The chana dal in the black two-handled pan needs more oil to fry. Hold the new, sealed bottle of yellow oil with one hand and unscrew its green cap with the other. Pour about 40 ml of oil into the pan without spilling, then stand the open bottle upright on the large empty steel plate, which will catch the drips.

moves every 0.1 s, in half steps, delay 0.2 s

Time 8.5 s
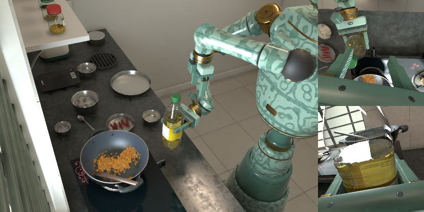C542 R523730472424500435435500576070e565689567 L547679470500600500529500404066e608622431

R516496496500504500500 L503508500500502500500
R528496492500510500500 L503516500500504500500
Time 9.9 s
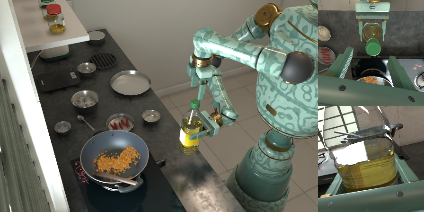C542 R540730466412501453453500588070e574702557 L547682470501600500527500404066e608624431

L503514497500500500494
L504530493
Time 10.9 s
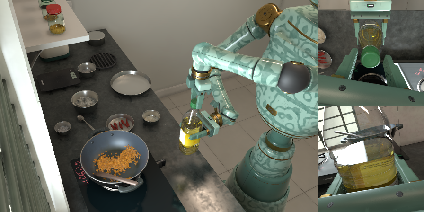C542 R540730466412501453453500588070e574702557 L547695468500600500527500404049e607630428

hold
L501498501500500500493
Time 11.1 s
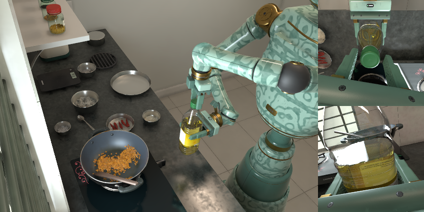C542 R540730466412501453453500588070e574702557 L547695468500600500527500404049e607630428

hold
L503498500500500500493
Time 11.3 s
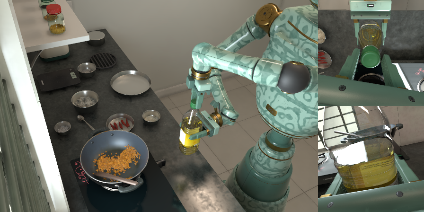C542 R540730466412501453453500588070e574702557 L547695468500600500527500404042e607630428

hold
hold
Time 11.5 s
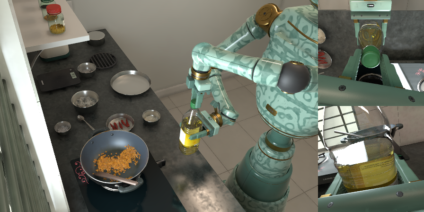C542 R540730466412501453453500588070e574702557 L547695468500600500527500404036e607630428

hold
L503498500500480500500
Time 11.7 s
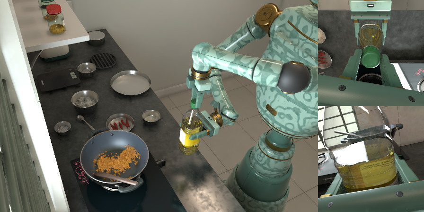C542 R541730466412501453453500588070e574702557 L547695468500600500527500404035e607630428

L503498500500454500500
R500496503499506501500 L501498501500420500500
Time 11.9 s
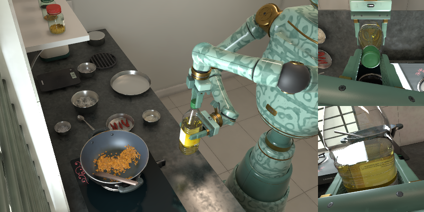C542 R541730466412501453453500588070e574702557 L547695468500600500528500404035e607630428

L500498500500394500500
L501498499499382501500
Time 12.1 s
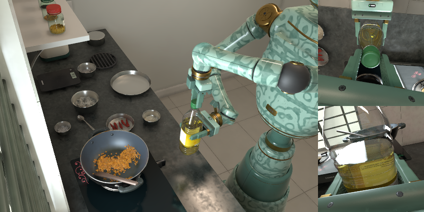C542 R541730466413501450450500587070e573701558 L547695468500600500545500411035e607631428

L501498499500384500500
L503498500500388500500e500510494
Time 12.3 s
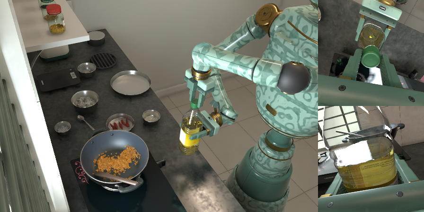C542 R541730466412500452452500588070e574702557 L547695469500600500569500428035e607631428

L503496500500388500500
L503498500500388500500
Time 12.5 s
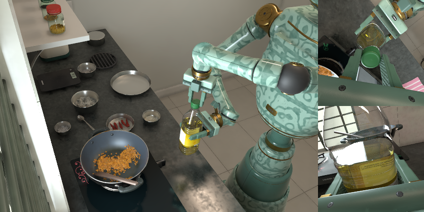C542 R541730466411500454454500589070e574702556 L547695468500600501597500474035e607632428

L503498500500388500500
L503496500499388499500
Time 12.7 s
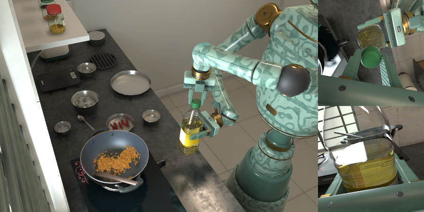C542 R541730466411500454454499589070e575702556 L547694468500600501599500515035e607633427

L503496500499388499500
L503496500500388500500e497512497
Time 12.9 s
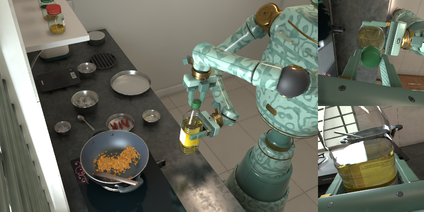C542 R541730466411500454454499589070e575702556 L547694468500600500584500554035e606633427

L503498500500388500500
L503498500499388499500
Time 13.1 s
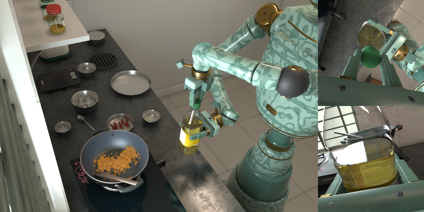C542 R541730466411499454454500589070e575703556 L547694468500600500555500583035e606634427

L503494500499388499500
L504496501500388500500
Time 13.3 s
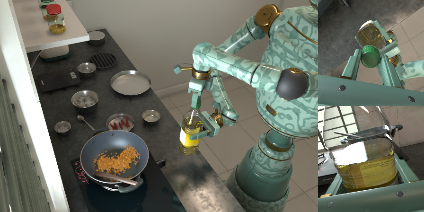C542 R541730466411499454454500589070e574703556 L547694468500600500517500599035e606636427

L504496501500388500500
L504496501500388500500
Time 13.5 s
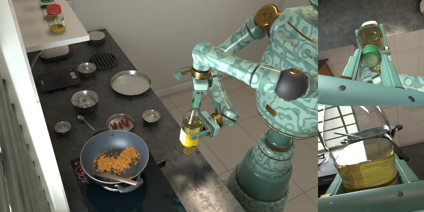C542 R541730466411499454454500589070e574703556 L547694468500600500475500597035e606636426

L503496500501388499500e499518499
L504496501501388499500
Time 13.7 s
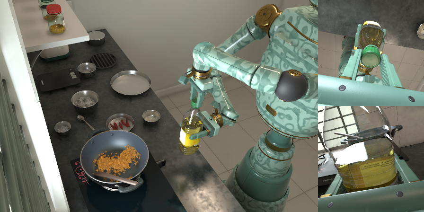C542 R541730466411499454454500589070e574703557 L547694468499600500438500579035e606637426

L504496501501388499500
R501500499501500499500 L503496503500388500500
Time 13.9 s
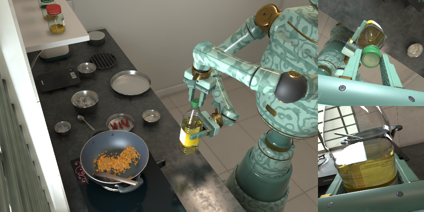C542 R541729466411499454454501589070e574703556 L547694468500600500412500547035e606639426

R500498500 L501496501500388500500
L501496501501388499500
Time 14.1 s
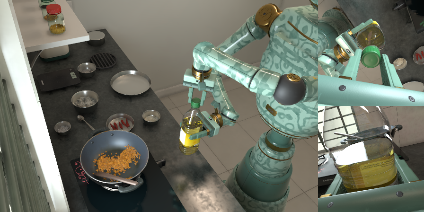C542 R541730466411499454454501589070e574703556 L547694468500600500400500507035e606641426

L501494501503390500500
L504496501500402500500
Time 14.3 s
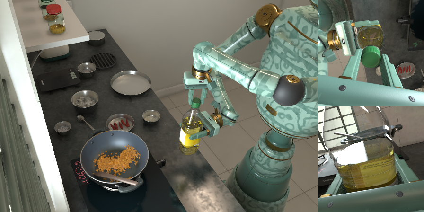C542 R541730466411500454454501589070e574703556 L547694468500600499403500476035e606641426

L503498500500416500500
L501492501500450500500
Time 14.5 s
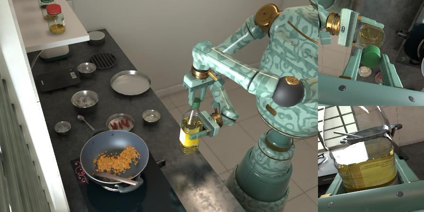C542 R540730467411500454454500589070e574703557 L547693468500600500427500432035e606643426

R503496500500498500500 L501488501
L503490500
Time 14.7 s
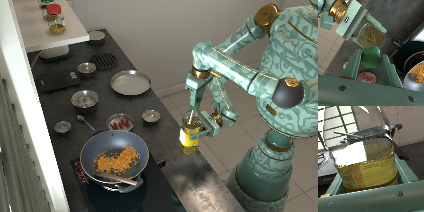C542 R541730466411500454454500589070e574703557 L547693468500600500448500415035e606644426

hold
hold
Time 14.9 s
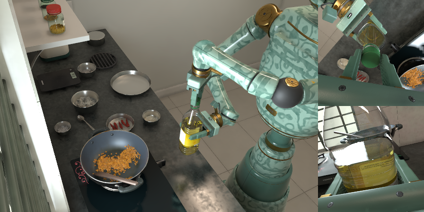C542 R541730466412500453453500588070e574702557 L547692468500600500451500413035e606643426

hold
L501480501
